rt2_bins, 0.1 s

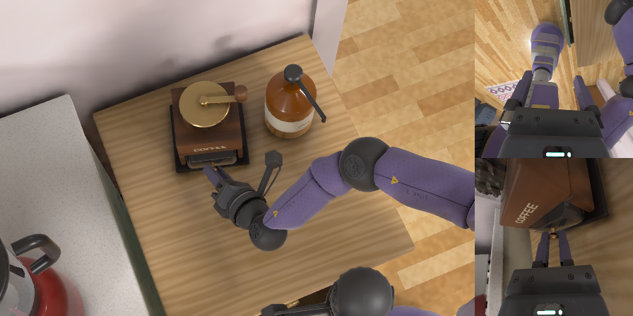R 469 -342 38, 55 -73 -41, -69 -11 -72, 15. L 272 -46 314, 0 0 -100, 0 -100 0, 68. Camera 389 89 1301, 3 -34 -94, -100 -2 -2

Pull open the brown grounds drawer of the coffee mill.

0 127 135 128 128 128 128 254 128 128 128 128 128 128 0
